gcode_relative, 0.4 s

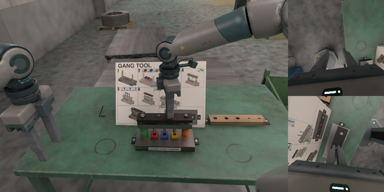R 601 -25 1012, 0 -1 -100, -99 16 0, 9. L 486 379 1087, 0 1 -100, 94 -35 0, 57. Base. Camera 45 193 1485, 82 -18 -54, -26 -96 -7

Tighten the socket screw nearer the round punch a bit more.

T1 G91 G1 X0.0 Y0.0 Z0.5 A0.0 B-0.1 C2.6 S18.8
